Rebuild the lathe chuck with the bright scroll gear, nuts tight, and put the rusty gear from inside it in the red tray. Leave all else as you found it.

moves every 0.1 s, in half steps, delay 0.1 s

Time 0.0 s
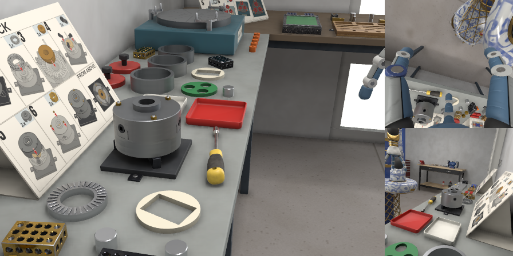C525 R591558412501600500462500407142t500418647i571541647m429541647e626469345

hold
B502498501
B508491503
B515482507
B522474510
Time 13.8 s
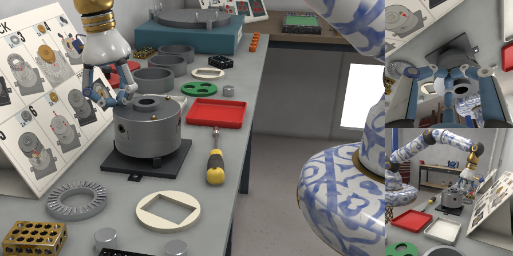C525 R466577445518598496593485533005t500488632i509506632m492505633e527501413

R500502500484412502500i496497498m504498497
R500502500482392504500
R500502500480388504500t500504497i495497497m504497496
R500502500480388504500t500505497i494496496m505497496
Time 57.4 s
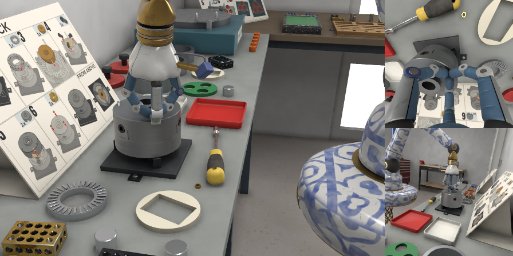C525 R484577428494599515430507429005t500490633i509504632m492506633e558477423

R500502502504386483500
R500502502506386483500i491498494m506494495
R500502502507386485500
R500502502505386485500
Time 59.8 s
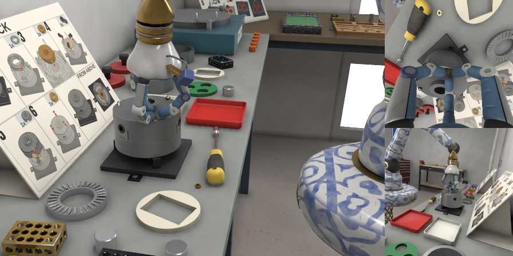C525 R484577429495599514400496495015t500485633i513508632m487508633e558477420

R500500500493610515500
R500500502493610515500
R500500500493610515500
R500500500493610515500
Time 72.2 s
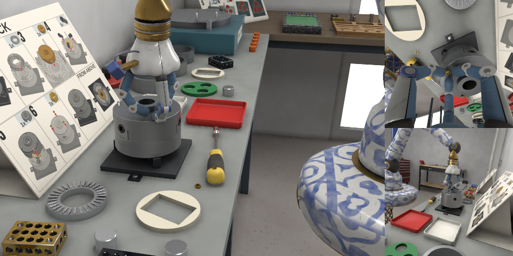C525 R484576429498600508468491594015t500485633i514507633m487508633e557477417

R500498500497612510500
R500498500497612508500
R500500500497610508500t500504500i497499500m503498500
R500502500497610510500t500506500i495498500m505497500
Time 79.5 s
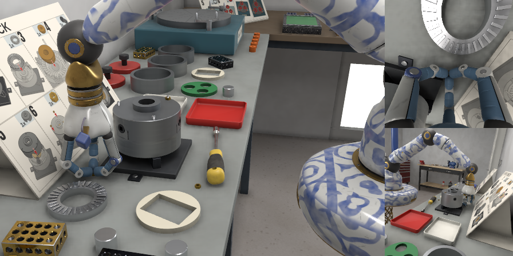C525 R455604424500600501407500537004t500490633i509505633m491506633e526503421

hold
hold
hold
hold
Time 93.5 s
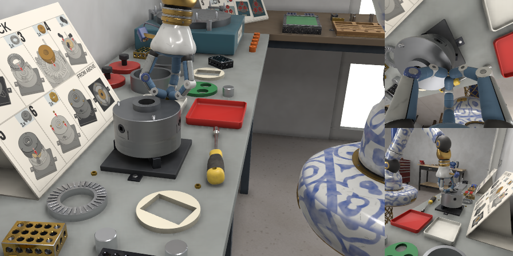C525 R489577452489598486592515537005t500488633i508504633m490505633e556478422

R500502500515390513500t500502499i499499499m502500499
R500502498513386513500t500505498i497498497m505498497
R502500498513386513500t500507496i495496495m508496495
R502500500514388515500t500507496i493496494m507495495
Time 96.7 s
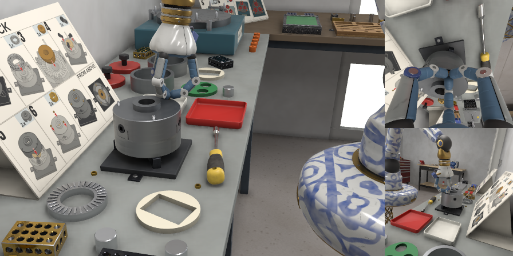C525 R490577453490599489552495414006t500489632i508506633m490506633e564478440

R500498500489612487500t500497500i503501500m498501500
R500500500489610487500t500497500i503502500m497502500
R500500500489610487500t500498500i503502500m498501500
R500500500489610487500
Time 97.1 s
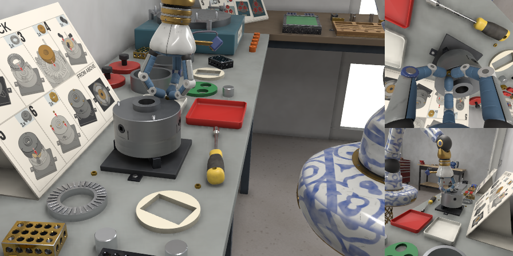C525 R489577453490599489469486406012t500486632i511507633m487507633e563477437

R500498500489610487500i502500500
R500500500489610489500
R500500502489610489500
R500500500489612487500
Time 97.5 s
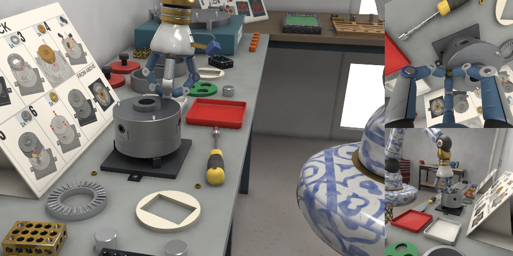C525 R489577453490599489408487463015t500485632i513508633m487507633e562477433

R500500500489610487500m500500499
R500500500489610487500
R500500502489610489500
R500500502489610489500
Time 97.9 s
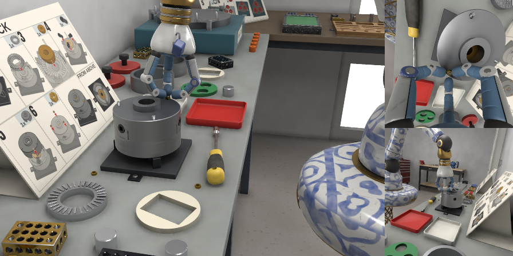C525 R489577453491599489411497546015t500485632i513508633m487507632e560477430

R500498500489610489500
R500500500489610487500
R500500500489610487500
R500500500489610489500
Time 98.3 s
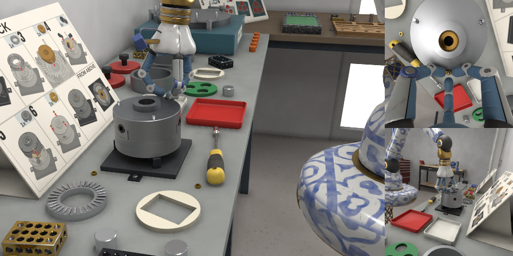C525 R489577453491599489477508597015t500485632i513508633m487507632e559477427

R500498500489610489500
R500498500489610489500
R500500500489612489500t500502500i497499500m502499500
R502502500489610487500t500505500i495498500m504498500
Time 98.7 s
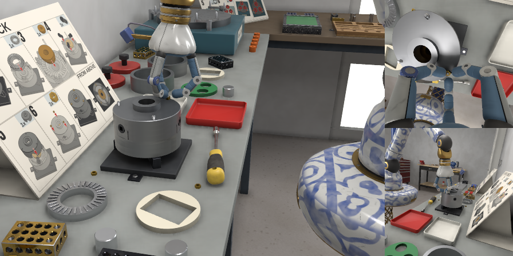C525 R489577453490599489558515580015t500485632i513508633m487507632e557477424

R500504502491602489500
R500504502495564492500t500504500i496497500m504498500
R500502500500514498500t500503501i496497500m501500500
R500502500504454504500t500499501i496497500
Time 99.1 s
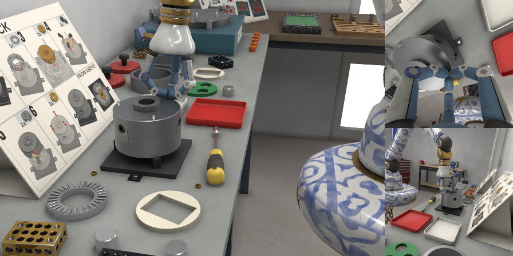C525 R489577453491599489594512532005t500490632i508505633m490506633e556478422

R502504500509408509500t500499500i499499499m502498499
R502504500511390511500t500501499i497498497m505497497
R502504498513384511500t500503499i496497496m506496496
R500502498511384511500t500504498i495497495m506497496
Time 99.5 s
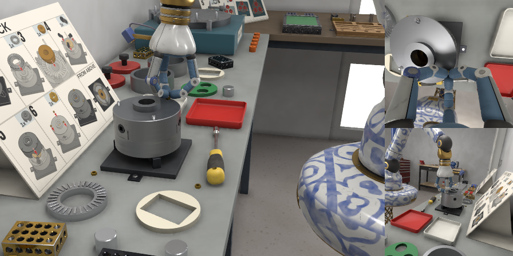C525 R489577453491599490553514584004t500489632i507505633m491505633e557477424

R502502500511384511500t500504498i494495495
R502504500511384511500i494494494m506497495
R502504500511386511500t500504498i493494494
R502504500511386511500
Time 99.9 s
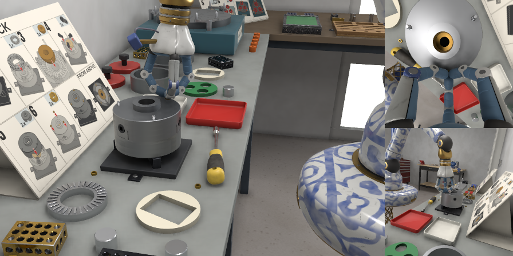C525 R489577453491599490469507595003t500490631i507505633m492505632e558477427

R504504500511384511500
R504504500511384509500
R504502500511386509500i492495494m506497496
R504502500511388511500
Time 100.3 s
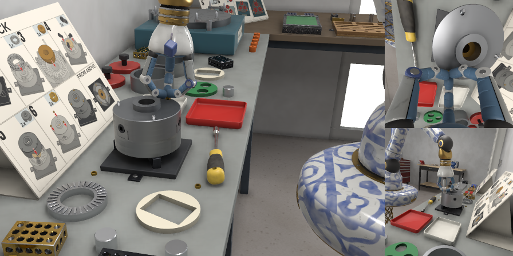C525 R489577453491599490408495538001t500493630i508505633m492504631e560477430

R506502501507428507500
hold
hold
R500500500500500500500
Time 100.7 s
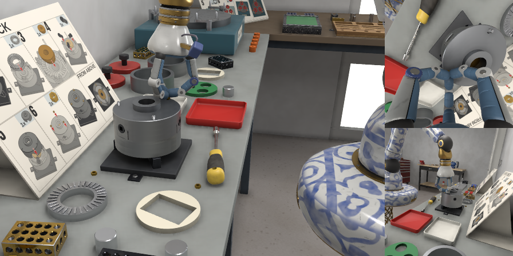C525 R489577452491599490400490497001t500493629i508505633m492505632e561477432

hold
R502500502
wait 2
R504500502498506500500
R506500501496520498500t500500501i494497495m504498496
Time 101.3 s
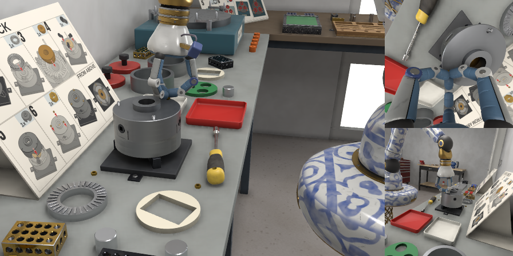C525 R489577452491599490400490498001t500493630i508505633m492504632e560477432

R506500503493552495500t500496502i499500498m500500499
R506498501491584491500t500492503i504502500m495502501
R504498502489598489500t500492503i505502500m494502501
R502498502489600489500t500493502i505502499m495503501
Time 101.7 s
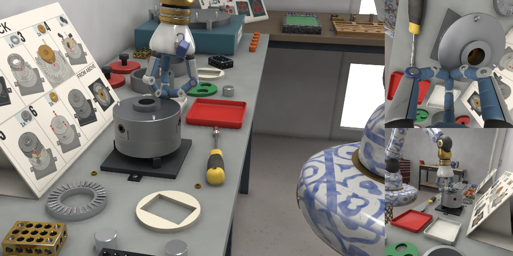C525 R489577452490599489407495536005t500490631i509506633m491505631e560477430

R500500500491602489500t500498501
R500500500491602489500i501501500m499501500
R500500500489602489500
R500500500489600489500
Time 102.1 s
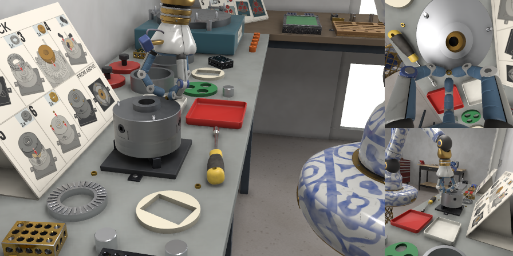C525 R490577453491599489460506591016t500484633i514508632m487508632e559477428

R500500500491600489500
R500498500491602489500
R500498500491602491500
R500500500491600491500t500504499i498498500m502499500
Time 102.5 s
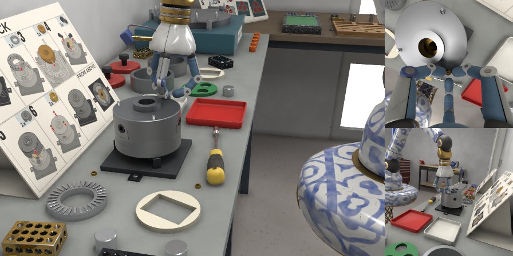C525 R489577453491599489546514588016t500484633i514508633m486508632e558477424

R500502500491600489500t500506499i496497500m504498500
R500504500491594489500i496497500
R500502500493558495500t500502500i496498500m504497500
R502502502498512500500t500499500i495498500m504497500
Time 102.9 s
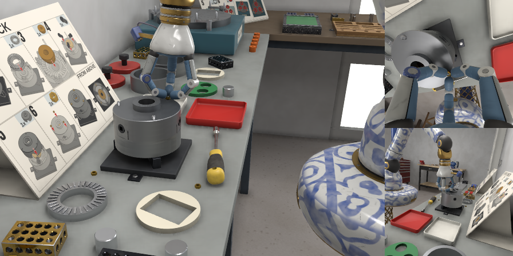C525 R489577452491599489590513541008t500488633i511506633m489507632e556478422

R502502502507456505500i495498500m502499500
R500502502511408509500t500503498i499499498m502500498
R500502500511390509500t500506497i497498496m505498496
R500502498511386511500
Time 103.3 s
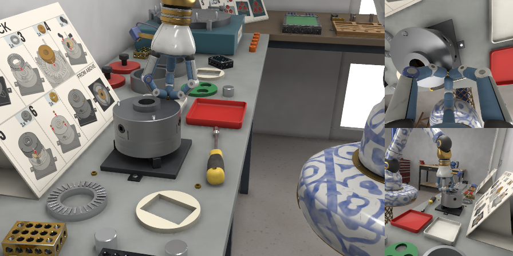C525 R489577453490599490576514563005t500487633i507505633m491505633e557477423

R502500500511384511500i498498498
R502502500511384511500i497497497m504496497
R502502500511386511500t500505497i495496497
R502502500511386511500t500506497i494495496m505495496
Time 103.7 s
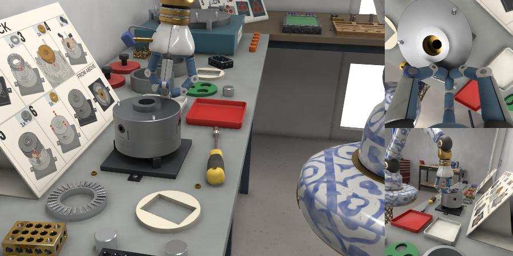C525 R489577453491599490500510599005t500489633i508505632m492506632e558477426

R502502500511386511500
R502502500511386511500
R502502500511384511500
R502502502511384511500i493494494
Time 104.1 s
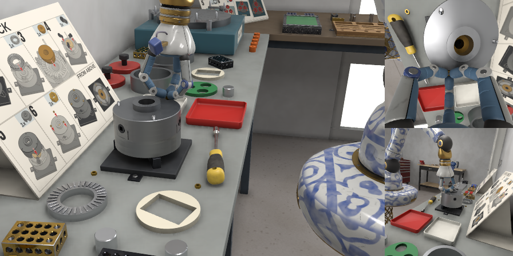C525 R489577452491599490424500565005t500489632i509506633m492506632e560477429

R502502502511386511500
R502502502511386509500
R502502500511386509500
R502502500511386511500
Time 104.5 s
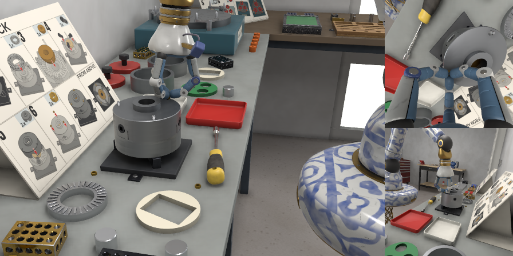C525 R489577452492599490402490484005t500490632i509506633m492506632e561477432

R502502502511384511500
R502502502511384511500
R502502500511386511500
R502502500511386509500
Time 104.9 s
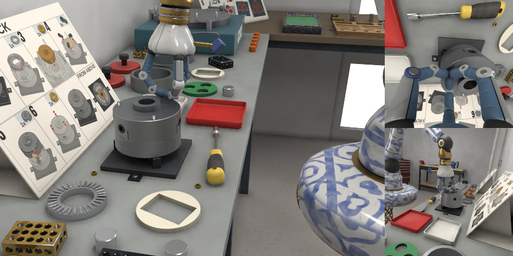C525 R489577452492599491450488414005t500490632i508506633m491506633e562477435

R500502500509386509500
R500502502509386511500
R500502500511384511500i494493494m507495494
R500502500511392509500
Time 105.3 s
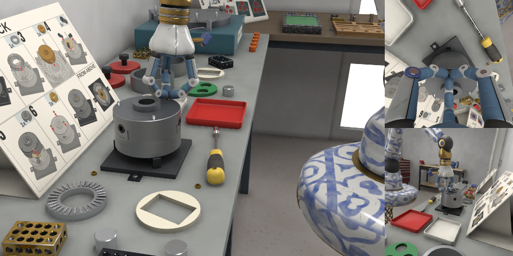C525 R489577453492599491533494406005t500490632i508506632m491505633e563478439

R500502500505434506500
R500502500500476504500
R500502500500494502500
hold
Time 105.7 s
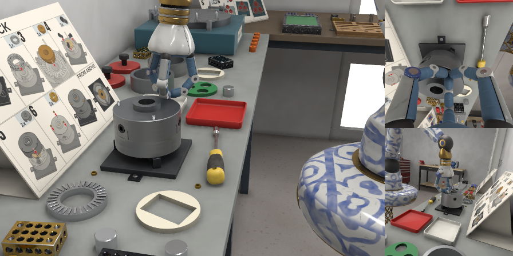C525 R489577453492599491575500434005t500490633i508505632m491505633e564478441

R500502500500500500500t500504498i496495497m505497496
R500500500500506500500t500501499i499498499m502499499
R500500500498520498500t500499500i501500500m499500500
R500498500495556494500t500498500i501501500m499501500
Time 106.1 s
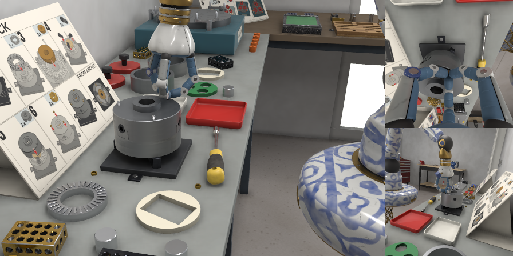C525 R489577453492599491573500431005t500489633i508505632m491505633e564478441

R500498502493592491500t500498500i502502500m498501500
R500498500491608489500t500497500i503502500m497501500
R500500500491610489500t500497500i503502500m497502500
R500500500491612491500i503501500
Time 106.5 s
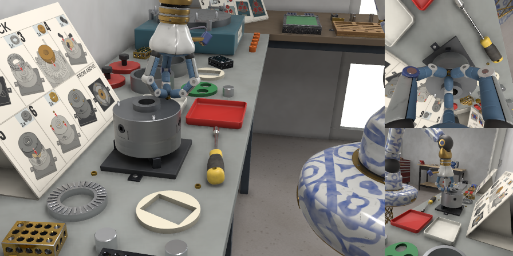C525 R489577453493599491511492401010t500486633i511507632m488506633e563478438

R500500500491612491500
R500500500491610489500
R500498500491610489500
R500498502491610491500
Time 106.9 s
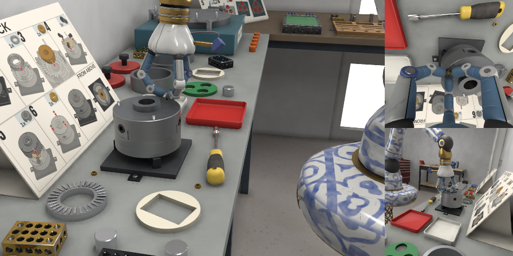C525 R489577453493599491424489435014t500485633i513507632m487508633e561477434

R502500500491610491500
R500500500491610491500
R500500500491612491500
R500500502491612491500
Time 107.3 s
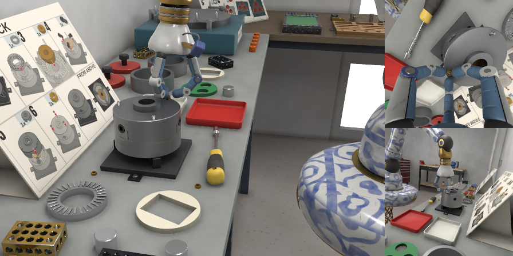C525 R489576453492599492400492505015t500485633i513507632m487508633e561477431

R500500500491610491500
R500500500491610491500
R500500500489610491500
R500500500489610491500
